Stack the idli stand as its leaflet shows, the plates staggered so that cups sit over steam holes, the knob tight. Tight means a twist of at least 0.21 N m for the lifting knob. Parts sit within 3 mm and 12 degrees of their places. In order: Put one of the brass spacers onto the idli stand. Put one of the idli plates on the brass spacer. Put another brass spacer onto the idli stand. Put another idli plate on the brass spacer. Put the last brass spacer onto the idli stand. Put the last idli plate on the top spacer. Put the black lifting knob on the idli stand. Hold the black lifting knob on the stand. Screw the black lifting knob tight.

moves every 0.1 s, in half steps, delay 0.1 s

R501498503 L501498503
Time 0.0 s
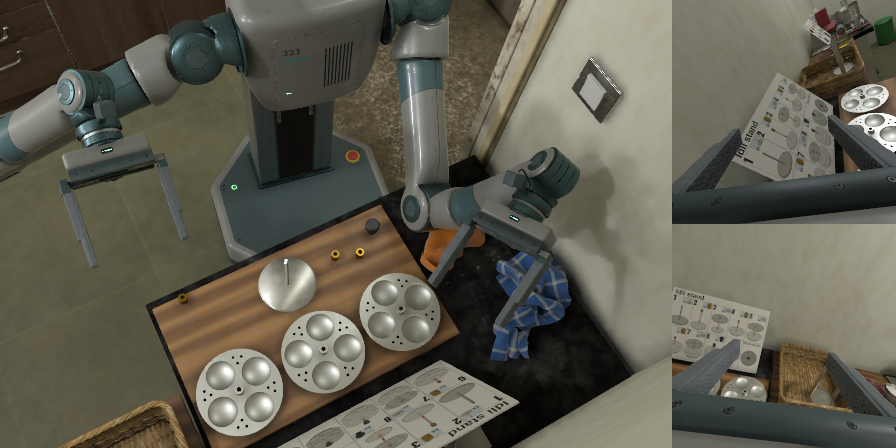C564 R434740353536529411410487459128e349777419 L564763341444529423434540564128e563815414

R503496504 L501496503
R503490504e501494498 L501490503e500492500
R503480504e501484498 L501480503e500482500
R501466503e501474498 L503468504e500470500
R501456503e501464498 L503458504e499460502
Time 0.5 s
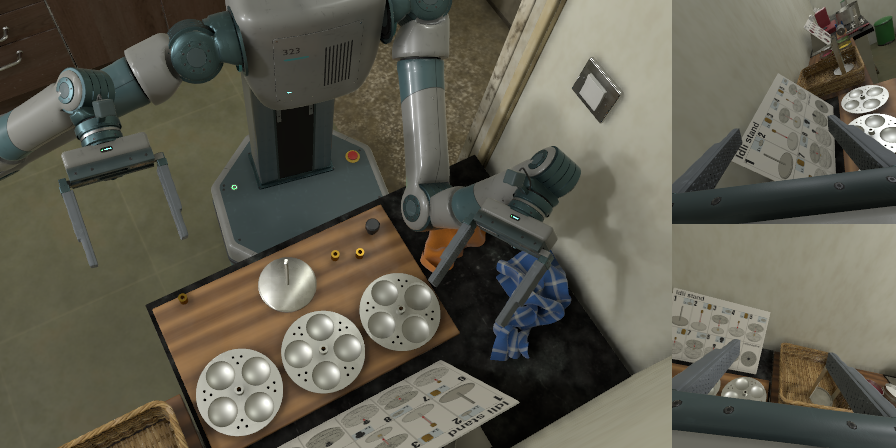C564 R435738353536529412410487459128e348775419 L564761341444529423434540564128e563813414

R501446503e501452498 L503448504e500450500
R503438504e497438501 L501438503e501442498
R503432504e496430505 L501432503e502438496
R502430505e496430505 L501430503e502436496
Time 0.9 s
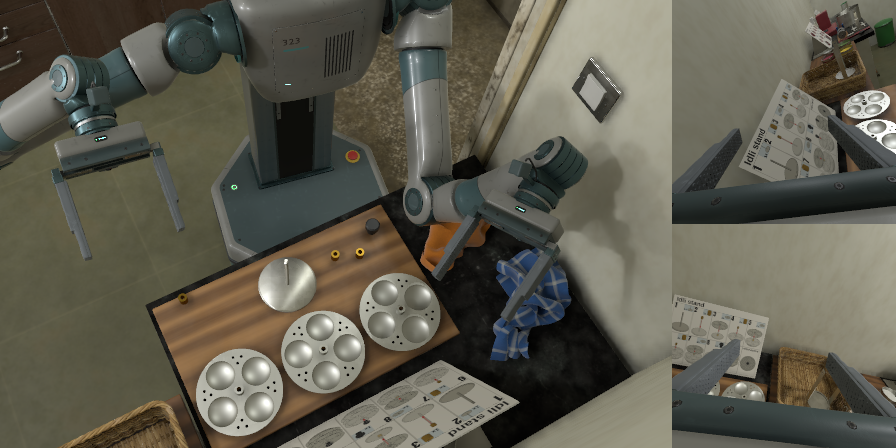C564 R435729353536529412410487459128e348765419 L564752341443529423434540564128e563804414

R500432504e496434503 L501432503e501438498
R501436503e500442500 L501438503e500440500
R501438503e501446498 L501440503e500442500
R501442503e504450497 L503444504e499446502
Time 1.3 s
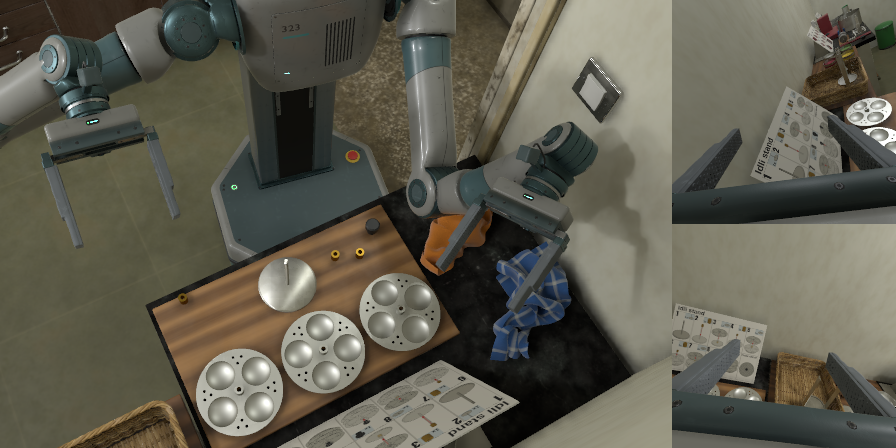C564 R434718353536529412410487459128e348755420 L564741341444529423434540564128e564794414

R503442504e502448496 L503442504e499444502
R503440504e501446498 L503440504e499442502
R503438504e501444498 L500436504e500440500
R501436503e500440500 L500436504e500440500
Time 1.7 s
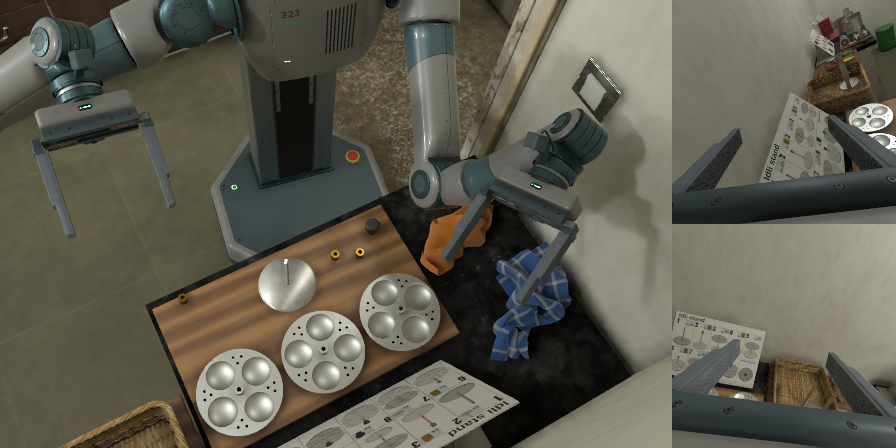C564 R434709353536529412410487459128e348746420 L564732341444529423434540564128e564785414

R501440503e501446498 L500440504e500442500
R501438503e500442500 L503438504e500442500
R503442504e502448496 L503442504e499444502
R503440504e501446498 L503440504e500442500
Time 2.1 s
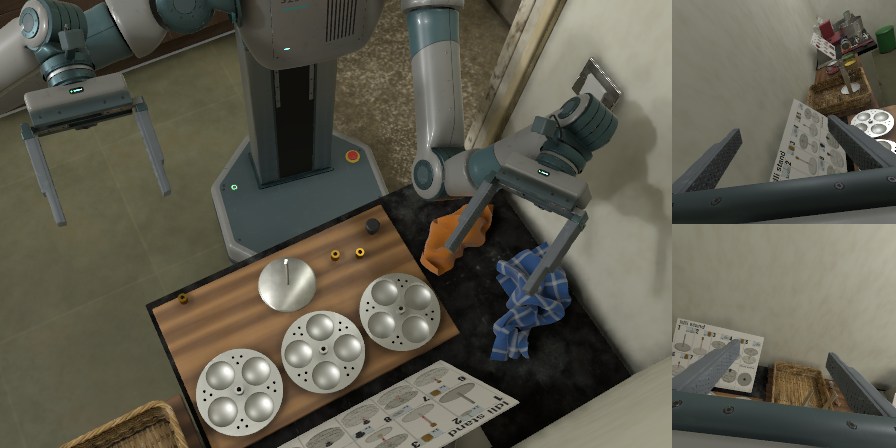C564 R434700353536529412410487459128e348736420 L564723341444529423434540564128e564775414

R502438505e501444498 L501440503e500442500
R502438505e500442500 L501438503e500442500
R500438504e501444498 L501438503e500442500
R501440503e501446498 L503440504e500442500
